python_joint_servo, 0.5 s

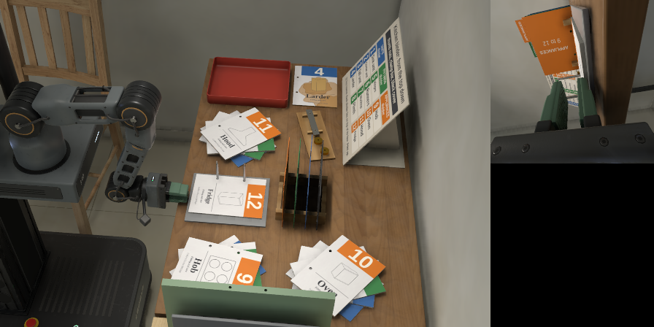R joints 4 73 130 -4 -110 -92, 458 -16 30, 100 -1 -5, -5 0 -100, 16. Torso joints 521. Base. Camera 741 -1237 1464, -6 69 -73, 100 9 0
arm.servo_j([0.069, 1.268, 2.275, -0.065, -1.922, -1.600])
arm.gripper.move(0.016)
torso.move(0.521)
base.move(0.000, 0.000, 0.000)

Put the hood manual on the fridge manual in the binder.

arm.servo_j([0.009, 1.099, 2.402, -0.030, -1.859, -1.558])
arm.gripper.move(0.032)
